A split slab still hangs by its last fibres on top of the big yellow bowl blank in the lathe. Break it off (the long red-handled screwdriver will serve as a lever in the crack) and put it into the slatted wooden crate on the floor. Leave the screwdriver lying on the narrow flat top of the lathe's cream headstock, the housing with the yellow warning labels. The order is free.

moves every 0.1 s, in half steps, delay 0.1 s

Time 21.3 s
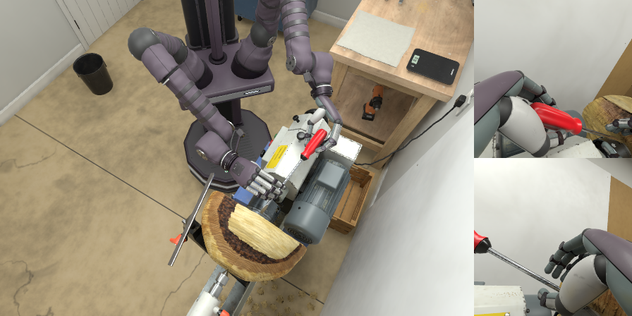C561 R523721345581549467520424438026t515522640i521562641m504563641r488563636l473566621e424668441 L549707372454557432421510561016t514473640i519438642m504447641r488453634l472449620e531645507

hold
Rt500505500i500495500m500494500r500495500l500495500
hold
Rt500505500i500494500m500494500r500495500l500495500 Lm500502499
Rt500504500i500494500m500494500r500495500l500495500
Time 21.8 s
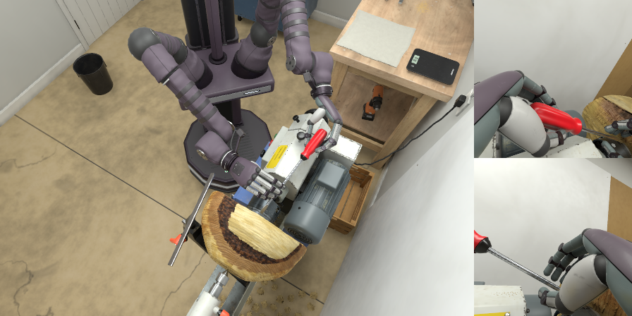C561 R523721345581549467520424438015t515527640i521557641m504557641r488558636l473561621e424668441 L549707372454557432421510561016t514473640i519438642m504447641r488453634l472449620e531645507

Rt500504500i500494500m500494500r500495500l500495500
Rt500504500i500494500m500494500r500495500l500495500
Rt499504500i500494500m500499499r500495500l500495500
Rt499504500i500499499m500500499r500495500l500495500
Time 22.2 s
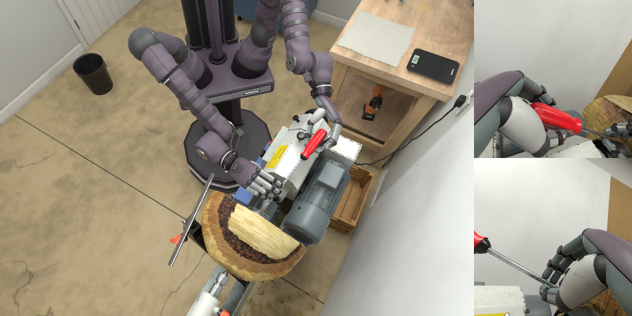C561 R523721345581549467520424438005t515531640i521551642m504552641r488551636l473554621e424668441 L549707372454557432421510561016t513473640i519438642m504447641r488453634l472449620e531645507

Rt500501500i500498499m500498499r500493500l500493500
Rt501514495i499490496m500494498r500497499l500494500
Rt503528488i498483492m501490496r501494497
Rt504538482i497479489m501488494r502492496
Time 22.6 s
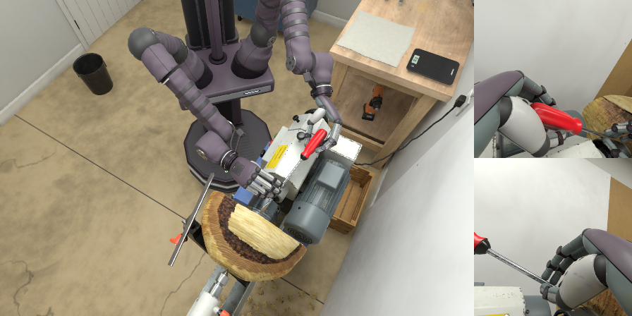C561 R523720345581549467520424438001t515534639i521549641m504550641r487549637l473547621e424668441 L549707372454557432421510561016t513473640i519438642m504447641r488453634l472449620e531645507

Rt504535483r501493497
Rt504529486r501495497l500499500
Rt504518492i496484492m500490495r500499500
Rt504515493i496485492 L496496503
Rt504513494i496487493m500491496r500501501
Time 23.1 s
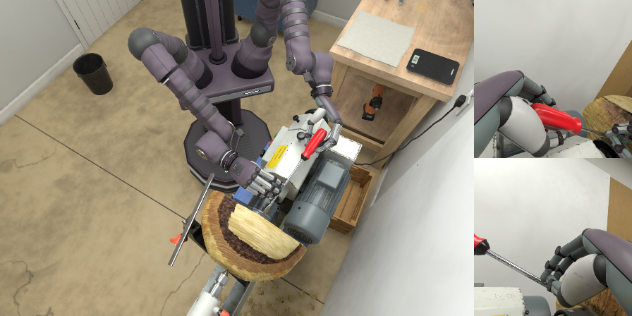C561 R523720345581548467520424438000t514546635i522546640m503549640r488542634l473546621e424668441 L549707372455557432421510561016t514474640i519438642m504447641r488453634l472449620e530645507

Rt504514493i497486493r500500501
Rt505515493r500499500
R498498502500500500500t505516492i498485492m502490495 L498498502
Rt505517492i496485492
Rt504515492i496486493m501491495r500499500
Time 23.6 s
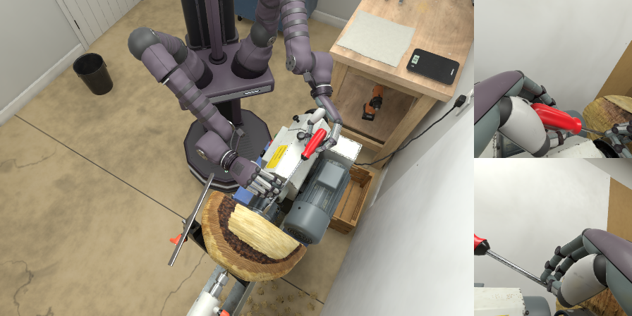C561 R522720344581548466520424438000t514547635i523546639m504549640r488542634l473546621e424668441 L549708372455557432421510561016t514474640i519438642m504447641r488453634l472449620e530645507

Rt503511494i497489494m500492496
Ri499488494
Rt503510494i498490495m501493496r500501500l500501500
Rt501499499i500498498m501499498r499507501l499507500
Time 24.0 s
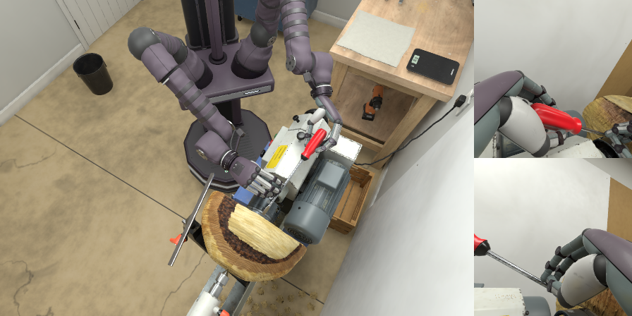C561 R523720345581548466520424438000t514547634i523546639m504549640r488541634l473546621e424668441 L549708372455557432421510561016t514474640i519438642m504447641r488453634l472449620e530645507

Rt500482503i500511502m500509500r499517502l499515500
Rt499473504i501518503m500510500r500513500l500517500
Ri501517503m500511501r500511500
Rt500488502i499509501m500507501r500508500l501506500
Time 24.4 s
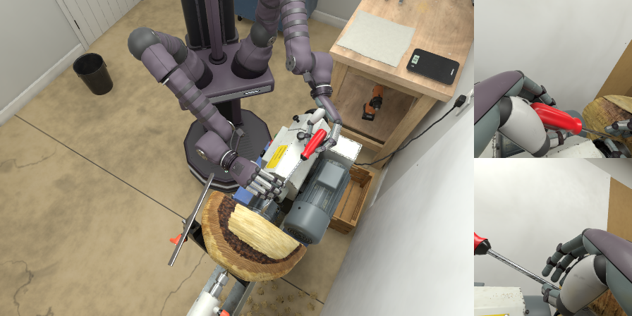C561 R522720345581548467520424438023t513523638i524562642m504559640r488557635l472564621e424668441 L549708372454557432421510561016t514473640i519438642m504447641r488453634l472449620e531645507

Ri498502499r500506501l500502500
Rt501500501
Ri499499500
Ri500499500
Rt501501501
Rt501501500i500499499
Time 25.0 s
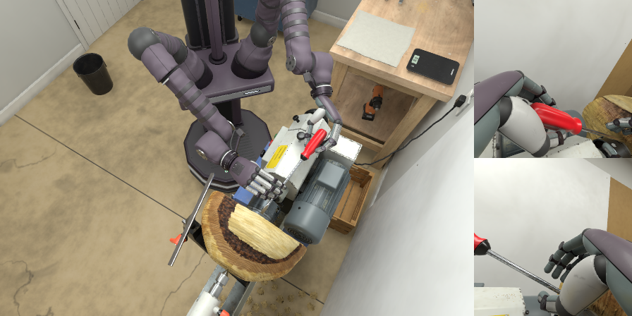C561 R522720345581548467520424438026t515521639i521562641m504563641r488563636l472565621e424668441 L549708372454557432421510561016t514473640i519438642m504447641r488453634l472449620e531645507

Rt501502500i499499499
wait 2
R504500499500496498500
R510504498502492498500
R513510495503490495500
R515510495505488495500
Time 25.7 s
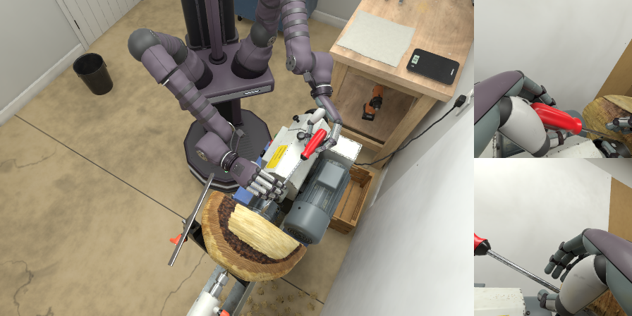C561 R524721344582548469521424438026t515522639i521562640m504563641r488563636l472565621e424670439 L549708372454557432421510561016t514473640i519438642m504447641r488453634l472449620e531645507

R515510495505488495500
R515510495505488495500
R512506498
R504504499502496498500
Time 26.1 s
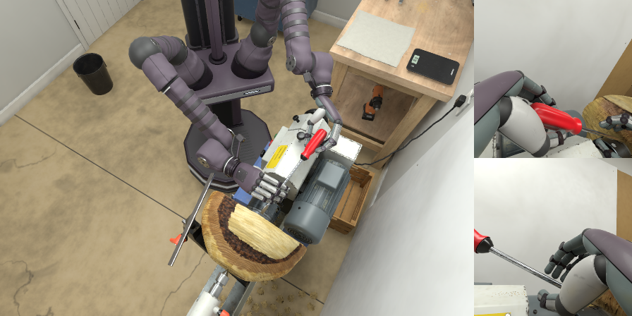C561 R527723343585546476523425438026t515522639i521562640m504563641r488563636l472565621e424674435 L549708372454557432421510561016t514473640i519438642m504447641r488453634l472449620e531645507

hold
L499496504
Li500534483m500501500
hold
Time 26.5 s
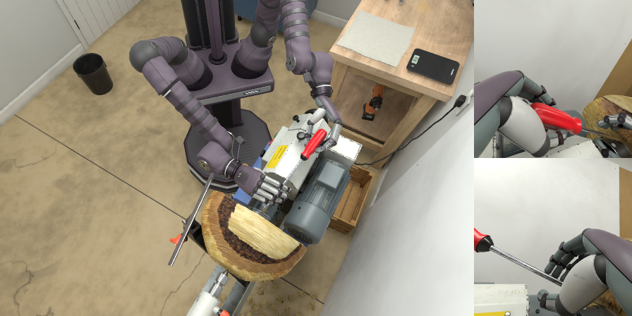C561 R527723343586546478523426438026t515522639i521562640m504563641r488563636l472565621e424675435 L549708372454557432421510561016t514473640i519438642m504447641r488453634l472449620e531645507

Rt500504500i500496500m500494499r500495500l500495500
hold
Rt500504500i500495500m500495500r500495500l500495500
Rt500503500i500495500m500496500r500495500l500494500
